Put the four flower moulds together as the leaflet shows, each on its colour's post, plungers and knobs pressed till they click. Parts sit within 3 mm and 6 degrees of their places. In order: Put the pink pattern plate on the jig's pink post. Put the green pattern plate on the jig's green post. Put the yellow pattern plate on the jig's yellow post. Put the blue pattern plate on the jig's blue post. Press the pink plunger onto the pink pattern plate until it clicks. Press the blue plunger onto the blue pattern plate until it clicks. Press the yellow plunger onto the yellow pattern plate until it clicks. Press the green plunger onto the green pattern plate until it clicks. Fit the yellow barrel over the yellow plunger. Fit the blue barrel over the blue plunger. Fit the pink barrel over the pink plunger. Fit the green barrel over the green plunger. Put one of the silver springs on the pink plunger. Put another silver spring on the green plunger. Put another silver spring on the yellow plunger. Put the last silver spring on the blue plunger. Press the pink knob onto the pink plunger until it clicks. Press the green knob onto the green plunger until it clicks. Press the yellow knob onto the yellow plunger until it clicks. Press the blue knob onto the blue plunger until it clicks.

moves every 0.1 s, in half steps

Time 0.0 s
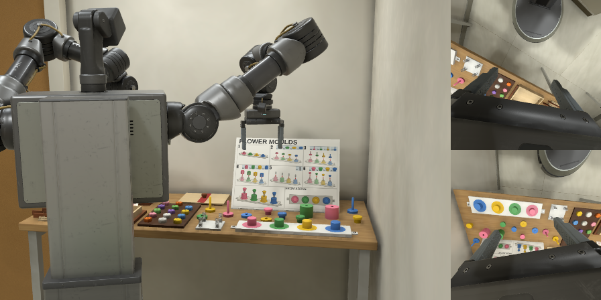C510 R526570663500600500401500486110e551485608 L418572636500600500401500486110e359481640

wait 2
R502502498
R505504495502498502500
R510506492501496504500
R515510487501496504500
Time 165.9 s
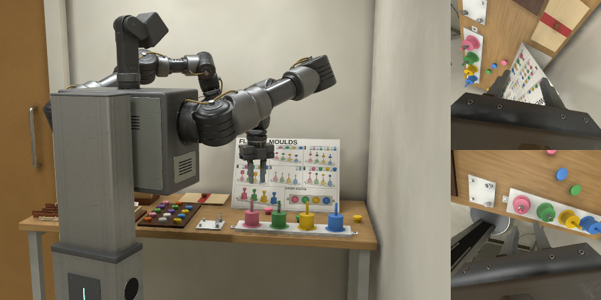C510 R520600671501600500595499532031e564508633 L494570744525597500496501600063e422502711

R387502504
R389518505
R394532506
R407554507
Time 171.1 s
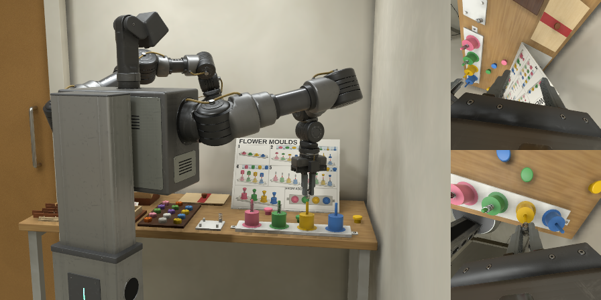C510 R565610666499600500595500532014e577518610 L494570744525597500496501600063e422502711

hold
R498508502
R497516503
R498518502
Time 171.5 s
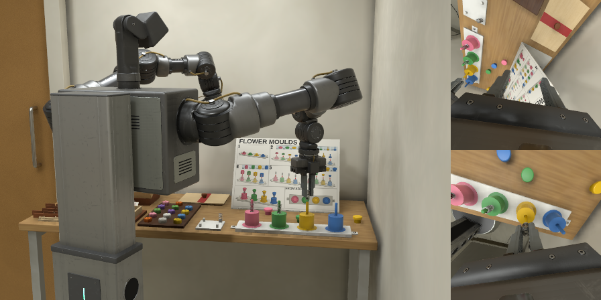C510 R565612666499600500595500532014e577518611 L494570744525597500496501600063e422502711

R498514502
R498510500
R500508500
R500506500
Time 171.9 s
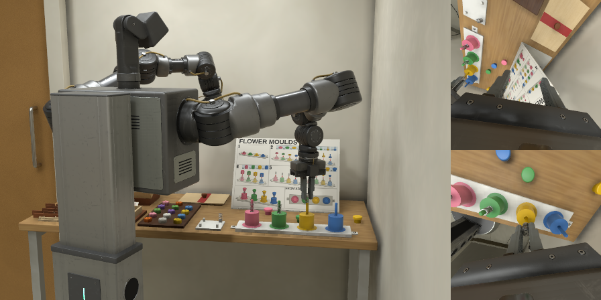C510 R565614666499600500595500532014e578520611 L494570744525597500496501600063e422502711

hold
hold
R500498500
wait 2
R500522500
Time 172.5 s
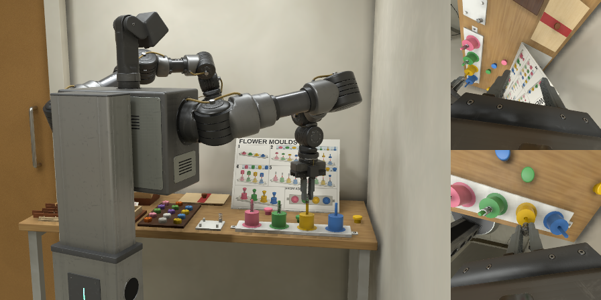C510 R565615666499600500595500532014e578520611 L494570744525597500496501600063e422502711

R500544500
R500550500
R500538500
R498524500
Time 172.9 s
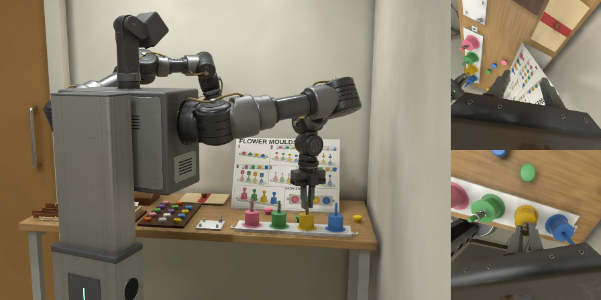C510 R565623666499600500595501532014e578525613 L494570744525597500496501600063e422502711

R498514500
R498506500
hold
hold
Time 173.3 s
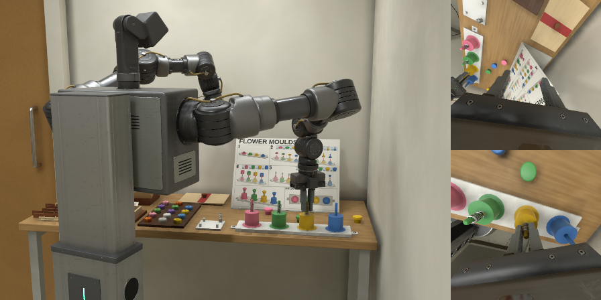C510 R565624666500600500595500532014e578526613 L494570744525597500496501600063e422502711

R500502500500500500514
hold
hold
hold
hold
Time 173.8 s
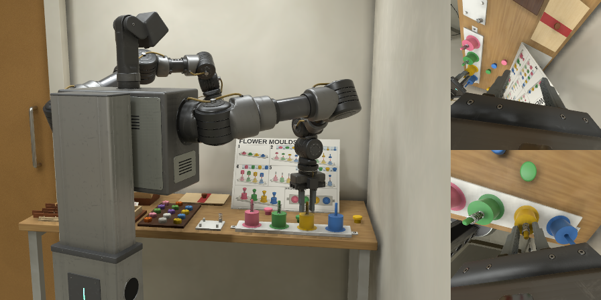C510 R565625666499600500595500532028e578526614 L494570744525597500496501600063e422502711

R500498500
hold
hold
hold
R500470500500500500503
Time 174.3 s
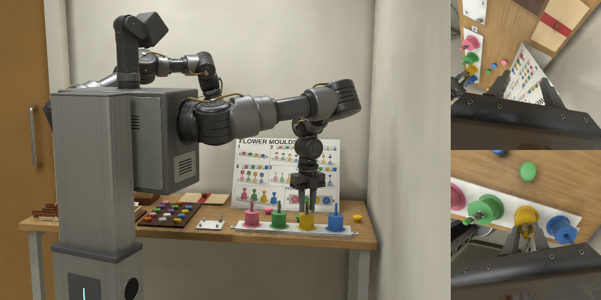C510 R565625666499600500595500532028e578526614 L494570744525597500496501600063e422502711

R496438501498500498500
R482408506
R461402510e487440501
R433416518e479444522
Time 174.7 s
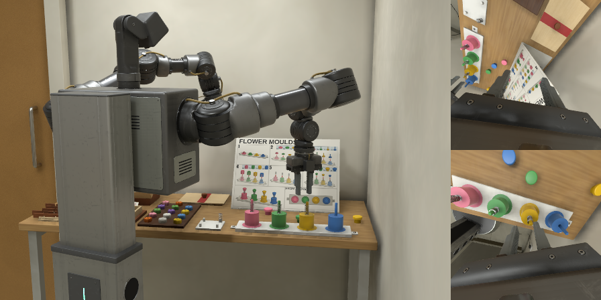C510 R562610667501600500595499532031e577518613 L494570743525597500496501600063e422502711

R406440527e472456543
R390466534e466470562
R384480536e462480572
R384490534500500502500e455484576
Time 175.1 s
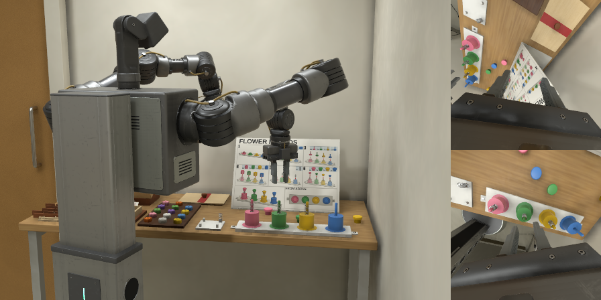C510 R539601674501600500595499532031e570511623 L494570744525597500496501600063e422502711

R380494534
R382500534
R384506534
R384516534
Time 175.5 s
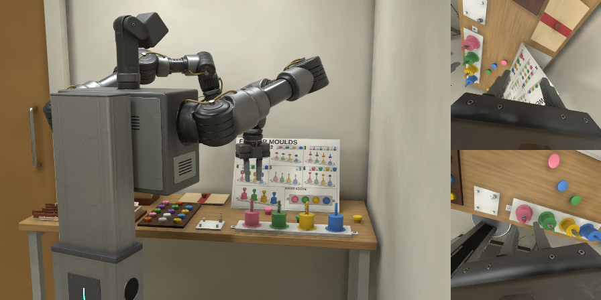C510 R517601680500600500595500532031e559509639 L494570744525597500496501600063e422502711

R387528533
R393546532e427528583
R404560528e426538576
R426576521
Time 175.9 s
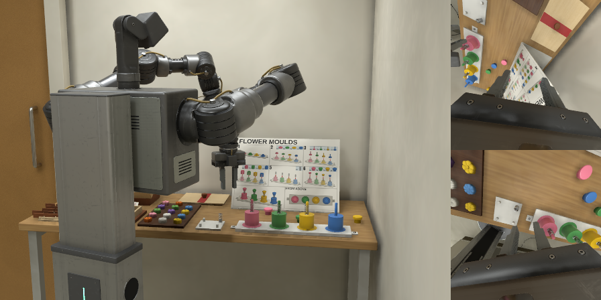C510 R499609685500600500595500532031e545514655 L494570744525597500496501600063e422502711

R448582515
R472578508
R487566505
R496548501
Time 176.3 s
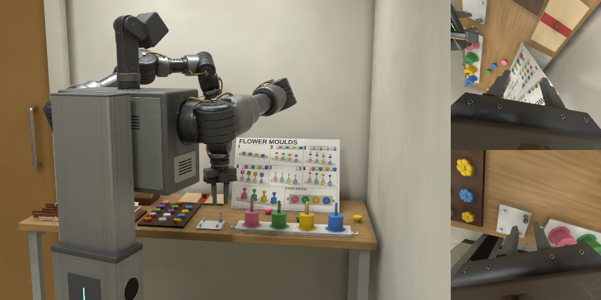C510 R491625688500600500595500532031e538526663 L494570744525597500496501600063e422502711

R498534500
R500516500
R500506500
hold
hold
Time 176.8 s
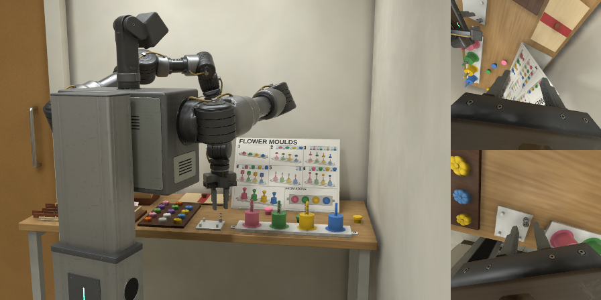C510 R491629688500600500595500532031e538530663 L494570744525597500496501600063e422502711

R500520498
R500540498
R500548498
R500538500500500500479
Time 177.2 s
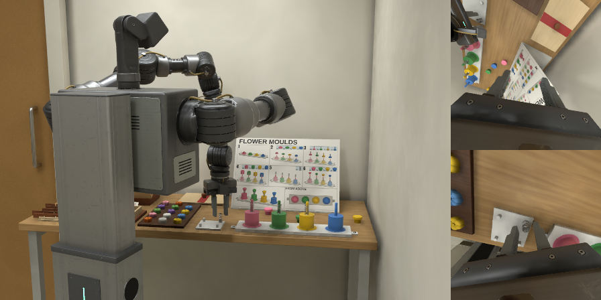C510 R491635687500600500595500532031e538535664 L494570744525597500496501600063e422502711

R500524500
R498514500
hold
hold
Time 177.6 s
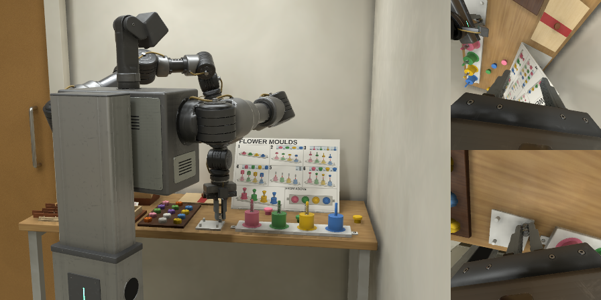C510 R491638687500600500595500532014e537537664 L494570744525597500496501600063e422502711

hold
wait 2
R500468500
R502434498e510444492
R515404495e518420481
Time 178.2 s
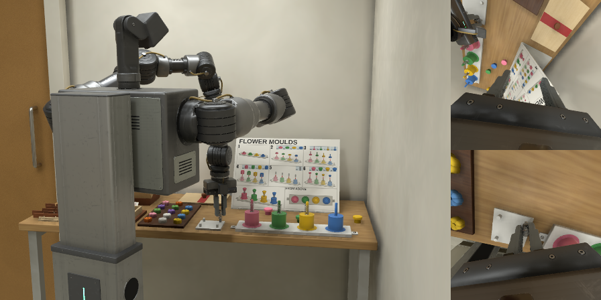C510 R491632687500600500595500532014e538533664 L494570744525597500496501600063e422502711

R535396489
R563404483
R587420476
R605446469
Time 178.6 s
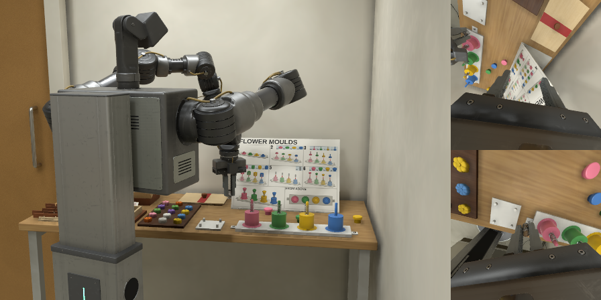C510 R501614684500600500595500532014e548518654 L494570744525597500496501600063e422502711

R613460469
R617472468e572478413
R617480468e566484414
R618488466e559492415
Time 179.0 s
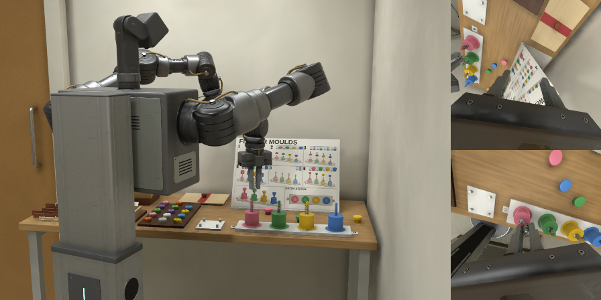C510 R524608678500600500595500532014e562514638 L494570744525597500496501600063e422502711

R622494467e555500414
R622498467e549504416
R624500467e542506421
R620500466
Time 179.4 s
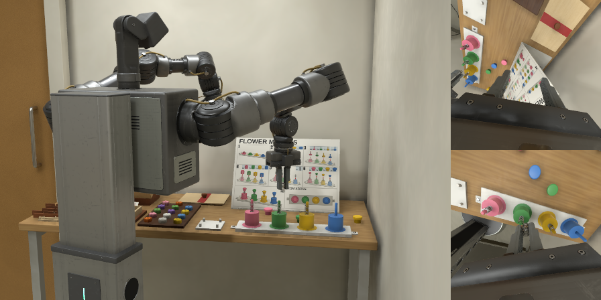C510 R548607672499600500595501532014e572514621 L494570744525597500496501600063e422502711

R617500468
R617500468
R615500469
R607502470
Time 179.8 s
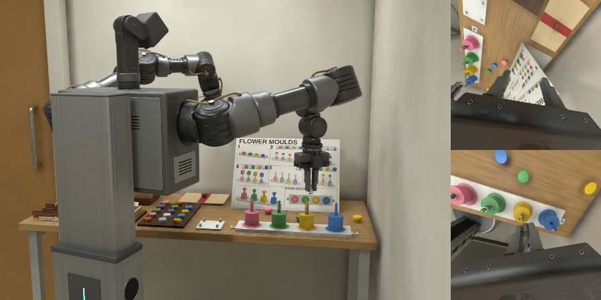C510 R571607666499600500595501532014e577516609 L494570744525597500496501600063e422502711

R594502473e508502471
R576504479
R561506484
R535512491
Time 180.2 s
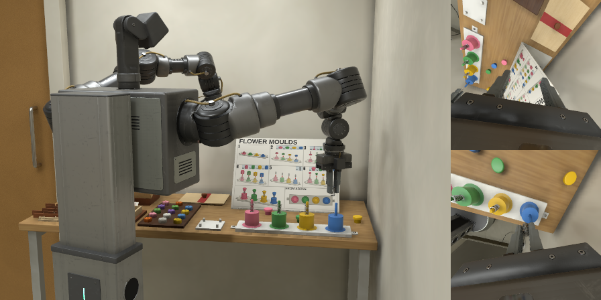C510 R587608662500600500595500532014e579517605 L494570744525597500496501600063e422502711

R513518497
R500514500
hold
hold
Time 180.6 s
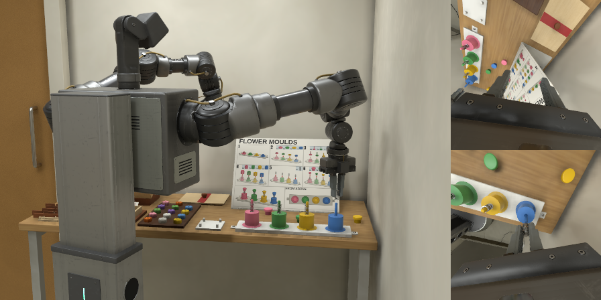C510 R588611661500600500595500532014e579519605 L494570744525597500496501600063e422502711

hold
hold
R500508502
R499518504
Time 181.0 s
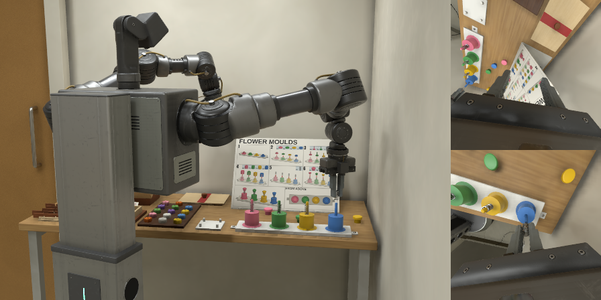C510 R588611661500600500595500532014e579519605 L494570744525597500496501600063e422502711

R499520504
R500516502
R500510502
R500508500
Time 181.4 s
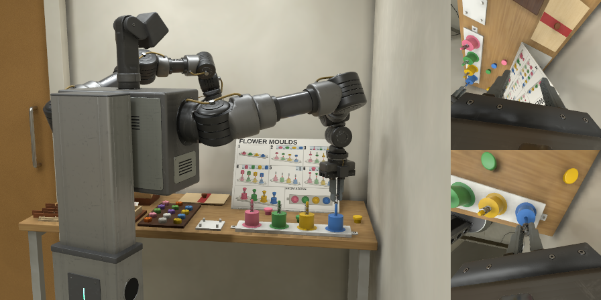C510 R588614662500600500595500532014e579521606 L494570744525597500496501600063e422502711

hold
hold
hold
R500522500
R500544500e505536505
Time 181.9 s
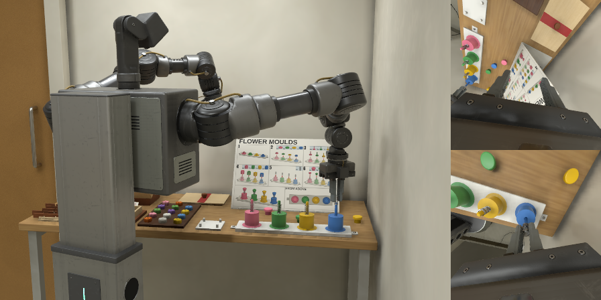C510 R588616662500600500595500532014e579522606 L494570744525597500496501600063e422502711

R500552500
R500540500
R500524500
R498512500
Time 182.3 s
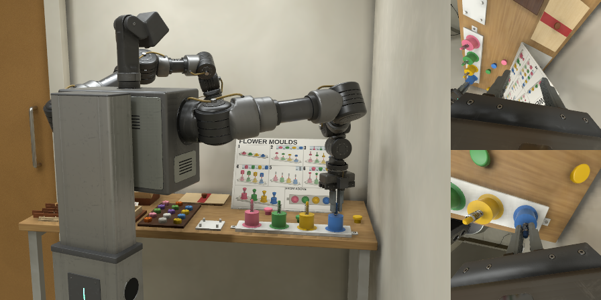C510 R588624662500600500595500532014e580528607 L494570744525597500496501600063e422502711

R498504500
hold
hold
R500502500500500500514
hold
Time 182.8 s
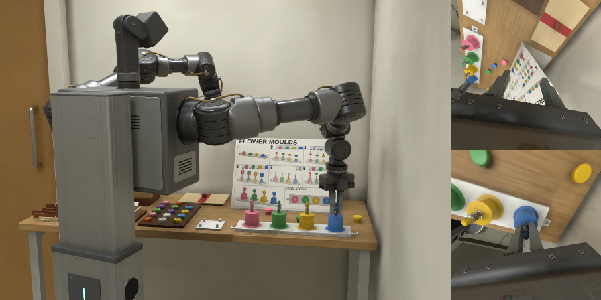C510 R588625662500600500595500532014e580528607 L494570744525597500496501600063e422502711

hold
hold
hold
hold
R500470500500500500525
